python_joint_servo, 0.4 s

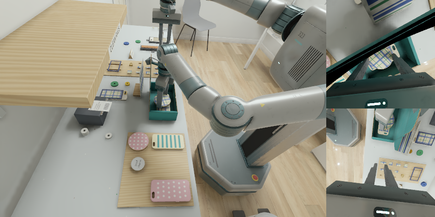R joints 99 39 -89 90 -83 96 -39, 659 -240 1022, 0 0 -100, 100 1 0, 26. L joints 74 8 -77 76 71 -96 45, 659 -24 841, 0 0 -100, -34 -94 0, 88. Torso joints 674. Base. Camera 718 538 1410, -8 -65 -75, -100 3 8
right.servo_j([1.726, 0.673, -1.562, 1.571, -1.455, 1.679, -0.675])
right.gripper.move(0.026)
left.servo_j([1.286, 0.143, -1.338, 1.331, 1.244, -1.679, 0.788])
left.gripper.move(0.088)
torso.move(0.674)
base.move(0.000, 0.000, 0.000)

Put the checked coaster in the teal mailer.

left.servo_j([1.267, 0.143, -1.345, 1.324, 1.225, -1.660, 0.781])
left.gripper.move(0.084)
